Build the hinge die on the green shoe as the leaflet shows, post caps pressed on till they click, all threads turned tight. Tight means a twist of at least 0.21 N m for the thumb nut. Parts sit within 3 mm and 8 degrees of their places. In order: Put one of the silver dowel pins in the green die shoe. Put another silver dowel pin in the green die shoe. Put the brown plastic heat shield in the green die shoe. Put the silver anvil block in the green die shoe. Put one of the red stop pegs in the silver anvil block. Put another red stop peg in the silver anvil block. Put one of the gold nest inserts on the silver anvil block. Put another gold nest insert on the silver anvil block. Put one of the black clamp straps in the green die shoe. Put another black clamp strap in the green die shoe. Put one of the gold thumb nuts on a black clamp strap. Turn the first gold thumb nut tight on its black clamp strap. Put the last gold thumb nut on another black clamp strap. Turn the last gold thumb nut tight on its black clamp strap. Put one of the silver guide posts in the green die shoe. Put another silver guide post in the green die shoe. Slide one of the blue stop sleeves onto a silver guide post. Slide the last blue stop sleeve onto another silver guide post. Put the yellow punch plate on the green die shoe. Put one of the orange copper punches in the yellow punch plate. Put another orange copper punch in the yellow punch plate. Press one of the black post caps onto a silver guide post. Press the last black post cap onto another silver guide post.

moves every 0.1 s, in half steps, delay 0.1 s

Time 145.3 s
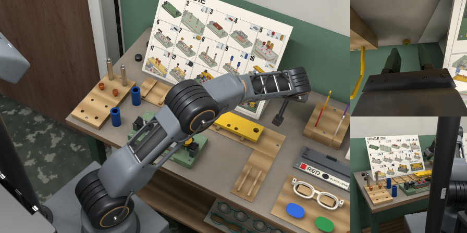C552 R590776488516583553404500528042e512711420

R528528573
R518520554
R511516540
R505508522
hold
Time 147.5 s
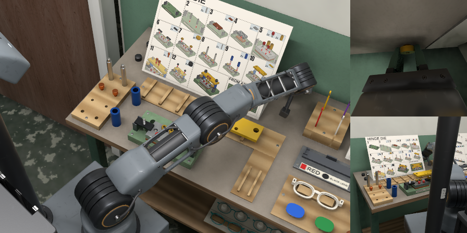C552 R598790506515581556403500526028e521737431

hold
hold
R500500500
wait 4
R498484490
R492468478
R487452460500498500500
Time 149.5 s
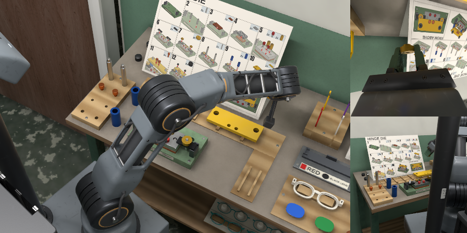C552 R571759475505581558400500508027e496694409

R399472465499474502500
R394476471499472502500
R394480477499472502500
R392486480499472502500
R389490483499470502500
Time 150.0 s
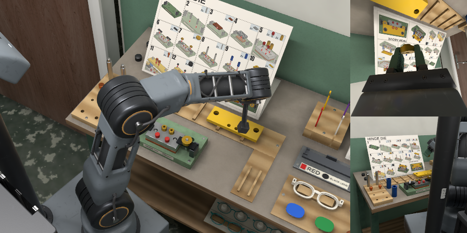C552 R541751465490581557402500482027e477684399

R389496486499468502500
R390502489499468502500
R389506493500470503500
R389510496502470501500
R390518497500468500500
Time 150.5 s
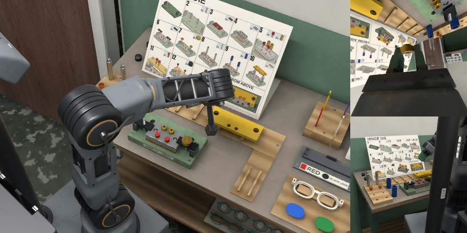C552 R510751462474581552410500456027e460681390

R392524498499468502500
R395532501499470502500
R402540502499472502500
R422546503500478500500
R445548503502484501500
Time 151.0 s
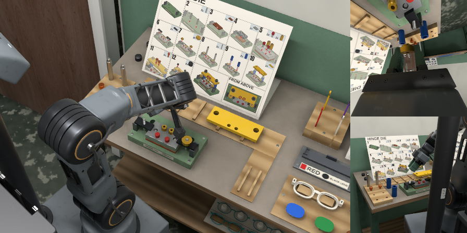C552 R483760461461582543426499433027e452682382

R469542503500490503500
R486532501
R494516501500498500500
hold
hold
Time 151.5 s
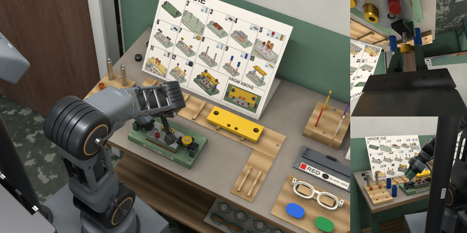C552 R476768461458581541430499429027e455682384

hold
R502500501
R504500501
R504502501
R502506501
R500508500
R500510500
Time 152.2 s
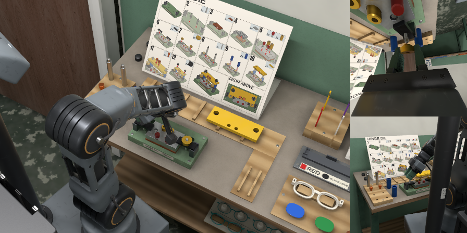C552 R477769462458581541430499429027e456682385

R500510500
R500510500
R500510500
R500510500
R500508500
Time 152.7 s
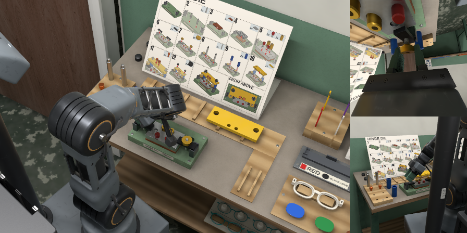C552 R477772462458581541430499429027e457682386

R500508500
R500508500
hold
hold
R500500500
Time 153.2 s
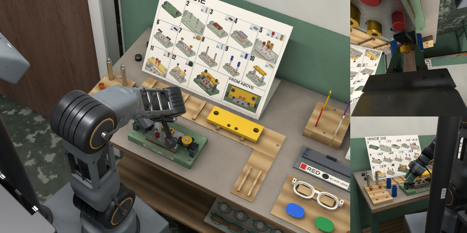C552 R477773462458581541430499429027e457681387

hold
hold
hold
R500500500500500500511
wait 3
R500500500498500499500
R503500500494500495500
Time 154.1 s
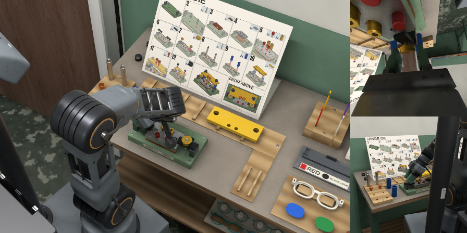C552 R477773462458581541430499429038e457681387

R503500500491500489500
R504498498486500486500
R503494497481500482500
R504492495478500479500
R504496495478500479500
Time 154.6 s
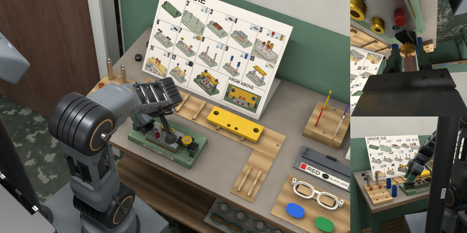C552 R478773461467589531430499429038e457682385

R504502495480500478500
R505506494478500476500
R505510494477500478500
R505512497478500479500
R504510498481500482500
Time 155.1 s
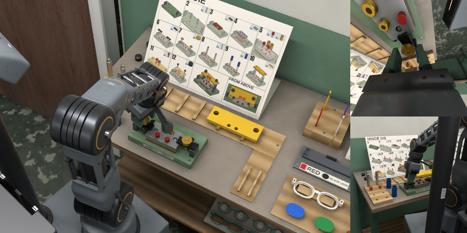C552 R479773460487598512430499429038e458681386

R503508497486500486500
R503506497491500489500
R501504498494500492500
R500502500497500497500
hold
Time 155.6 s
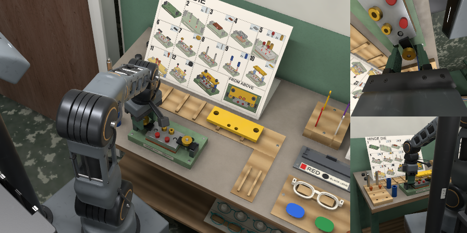C552 R480775459500600500430500429038e459681390

hold
R500500500500500500462
hold
hold
hold
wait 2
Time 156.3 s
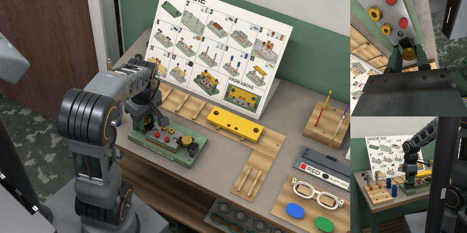C552 R480775459500600499430499429030e459681390

hold
hold
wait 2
R500500500500544500500
R500500500500588500500
R500500500500604500500
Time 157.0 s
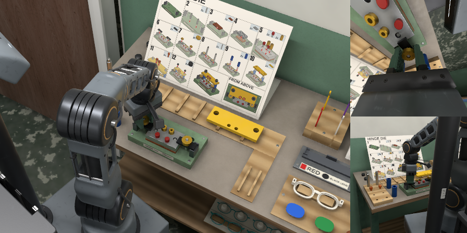C552 R480776459500600499416499446027e459681390

R501500498500606500500
R500500500500606500500
R500500500500606500500
R498500499500604500500
R498500499500604500500
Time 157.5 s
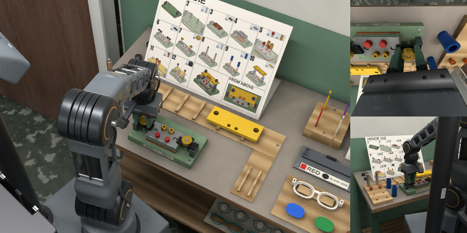C552 R480776459500600499406500533027e459681390

R498500499499606502500
R498500499499606502500
R497500500498606499500
R497500500499606502500
R497500500499606502500
